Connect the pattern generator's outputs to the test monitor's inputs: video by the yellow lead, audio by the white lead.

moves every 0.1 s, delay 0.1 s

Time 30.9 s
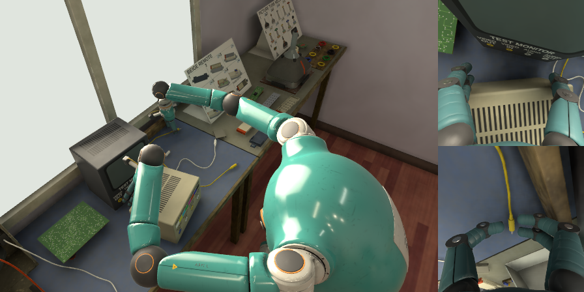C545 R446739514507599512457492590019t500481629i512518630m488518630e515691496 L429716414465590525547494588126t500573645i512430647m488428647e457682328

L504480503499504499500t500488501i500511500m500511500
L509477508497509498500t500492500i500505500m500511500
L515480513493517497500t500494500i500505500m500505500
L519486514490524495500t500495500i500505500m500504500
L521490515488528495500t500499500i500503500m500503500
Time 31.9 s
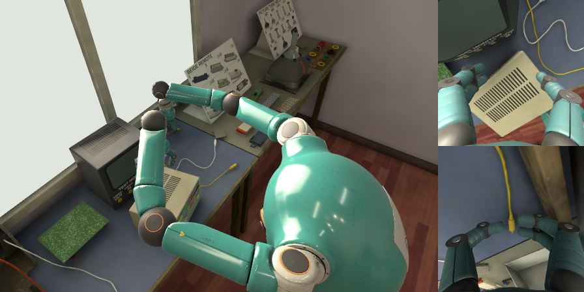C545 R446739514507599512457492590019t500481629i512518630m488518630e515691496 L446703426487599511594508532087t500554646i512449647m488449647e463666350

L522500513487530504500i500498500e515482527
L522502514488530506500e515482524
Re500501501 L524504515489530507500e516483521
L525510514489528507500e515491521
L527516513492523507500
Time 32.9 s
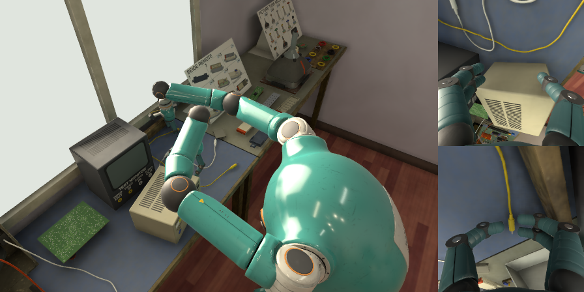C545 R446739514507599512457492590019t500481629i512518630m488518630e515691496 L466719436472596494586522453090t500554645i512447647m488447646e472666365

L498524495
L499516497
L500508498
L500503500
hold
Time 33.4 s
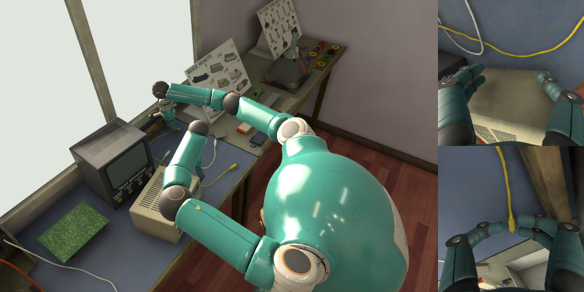C545 R446739514507599512457492590019t500481629i512518630m488518630e515691496 L465729434472596494586522454090t500554645i512447647m488447646e470670364

L500500500
hold
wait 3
L499500498
L499500496
L499500495
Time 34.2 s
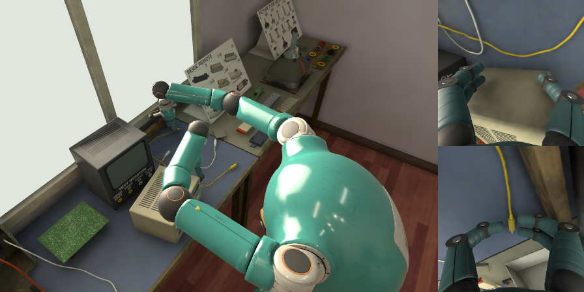C545 R446739514507599512457492590019t500481629i512518630m488518630e515691496 L465729433473596495586522454090t500554645i512447647m488447646e470670363

L499500495
L498500495500501500500
L497500494
L496500492
L496500490
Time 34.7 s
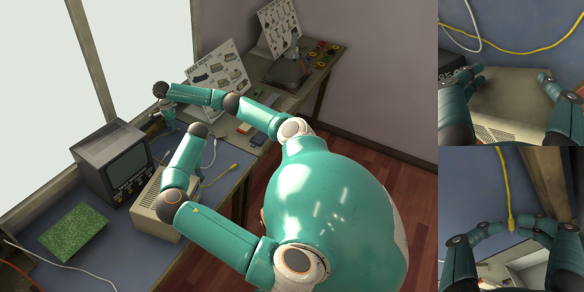C545 R446739514507599512457492590019t500481629i512518630m488518630e515691496 L465729432473596496586522454089t500553645i512447647m488447646e468670361

L495500488498502500500
L494501488
L493500488497503501500
L493500488
Lt500501500
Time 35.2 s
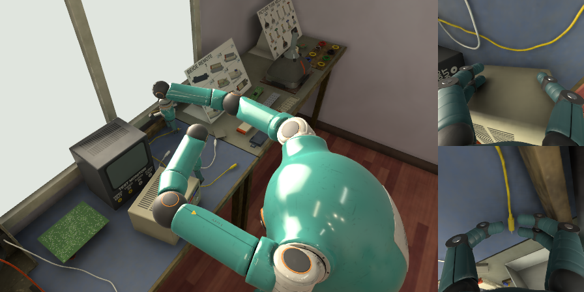C545 R446739514507599512457492590019t500481629i512518630m488518630e515691496 L465729430473596496586522454090t500554645i512447647m488447646e467670358

Lt500501500
hold
Lm500499501
hold
hold
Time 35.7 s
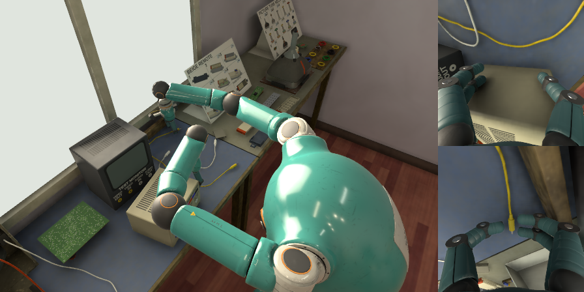C545 R446739514507599512457492590019t500481629i512518630m488518630e515691496 L464729429473596496585522453091t500555645i512447647m488448647e467670358

hold
Lt500499500
hold
Lm500498499
Lt500498500
hold
L498500498
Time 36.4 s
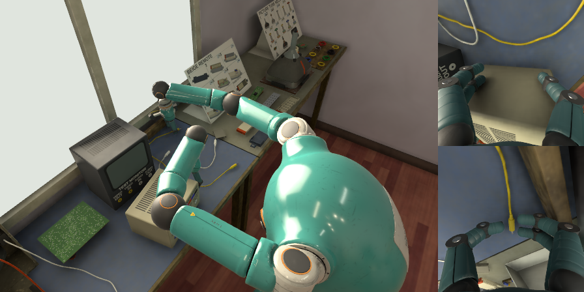C545 R446739514507599512457492590019t500481629i512518630m488518630e515691496 L464729428473596495585522452091t500555645i512447647m488446647e467670358

L498500497
L497500494t500498501
L496500490500501500500
L494500484499502500500m500501500
L491501478499503501500t500499500
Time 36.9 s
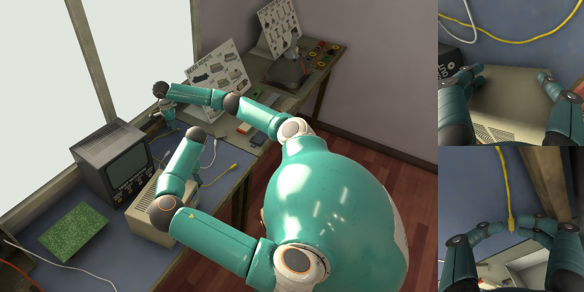C545 R446739514507599512457492590019t500481629i512518630m488518630e515691496 L464729427473596497585522451090t500553646i512447647m488445646e465670355

L487501470498504501500
L484501462497504501500m500503501
L481501459497504502500m500504501
L482501461497503502500t500501500
L482501461497503501500m500504501
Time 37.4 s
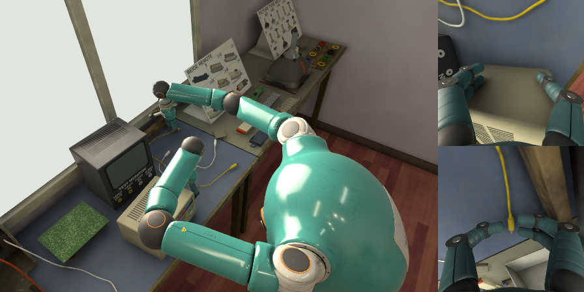C545 R446739514507599512457492590019t500481629i512518630m488518630e515691496 L461728415473596501580523445090t500553646i512447647m488445647e460670341

L480502460496502502500m500504500
L481502460496502502500t500500499m500505500
L482502460496502501500
L482501460497502501500t500501499
L482501462498501501500t500501500m500506501
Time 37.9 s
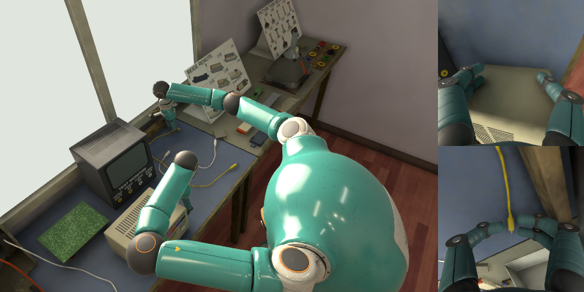C545 R446739514507599512457492590019t500481629i512518630m488518630e515691496 L457729400473596502575523438090t500553645i512447647m488445646e457669325

L483501465497500501500
L486501470497500501500m500507501
L486501474t500502500m500508501
L487501478497498501500t500503500
hold
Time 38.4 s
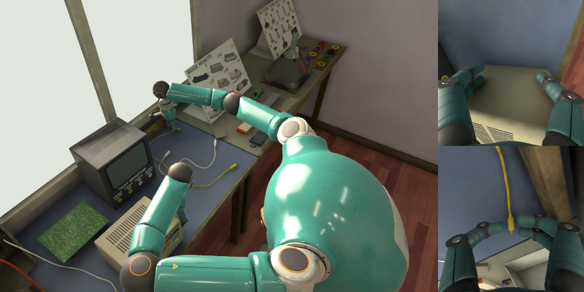C545 R446739514507599512457492590019t500481629i512518630m488518630e515691496 L454729391473596503572523435090t500553645i512447647m488445646e456669316

Lm500509500
hold
hold
hold
Lt500502500m500509501
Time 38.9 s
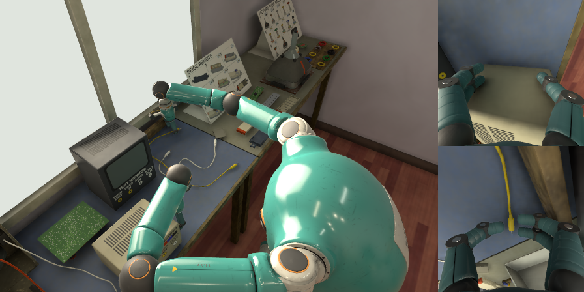C545 R446739514507599512457492590019t500481629i512518630m488518630e515691496 L453729390472596502572522435091t500554645i512447647m488446646e456669315

hold
hold
hold
hold
hold
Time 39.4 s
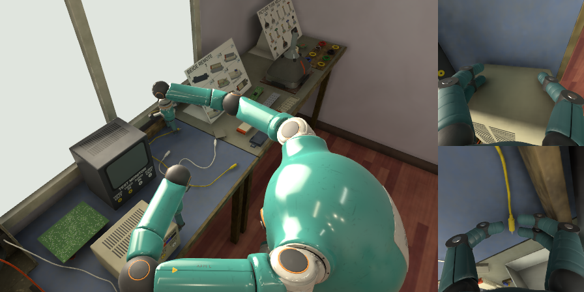C545 R446739514507599512457492590019t500481629i512518630m488518630e515691496 L452729389472596501573522435091t500555646i512447647m488448647e456669314

hold
Lt500499500
hold
hold
Lt500499500m500506501
Lt500499500m500505501
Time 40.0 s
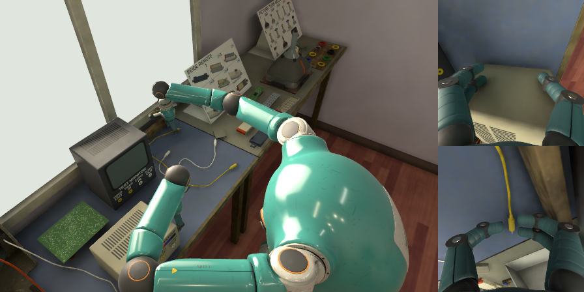C545 R446739514507599512457492590019t500481629i512518630m488518630e515691496 L452729388472596501573522436090t500555645i512447647m488449647e456669314

hold
Lm500503500
Lm500502500
hold
L502500501m500501500
L505498504m500500499
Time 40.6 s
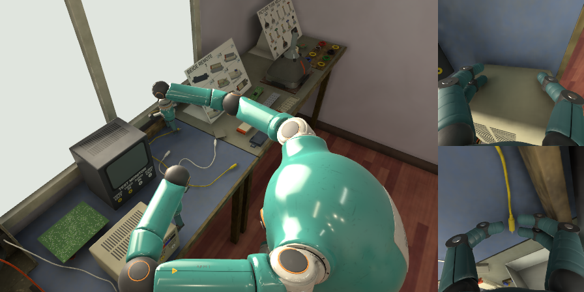C545 R446739514507599512457492590019t500481629i512518630m488518630e515691496 L452729388472596500574522436089t500555645i512447647m488450647e456669315

L507494508m500499500
L507489509m500497500
L505491507m500497500
L502496503
Lm500498500
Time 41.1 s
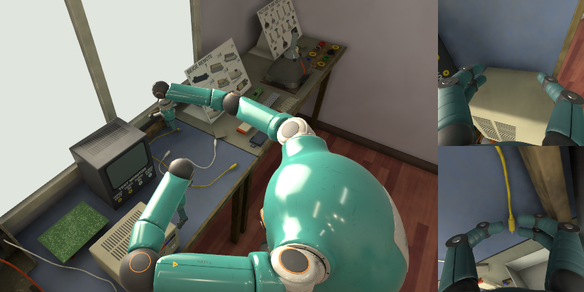C545 R446739514507599512457492590019t500481629i512518630m488518630e515691496 L455725391472596500574522436090t500554645i512447647m488448647e456667318

hold
Lm500499500
R500501501
R500504501
R500505501
R500505501
R500505501
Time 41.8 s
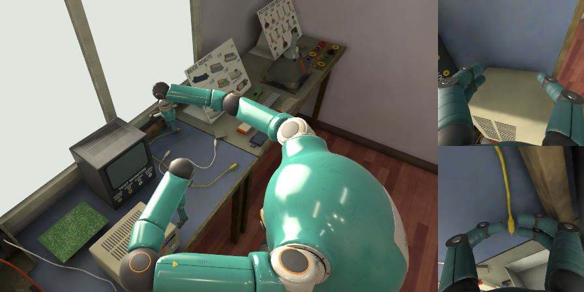C545 R446740514507599512457492590019t500481629i512518630m488518630e515691496 L455725391472596500574522436090t500554645i512447647m488447647e456667318

R500506501
R499506501
R500506501
R500500500
hold
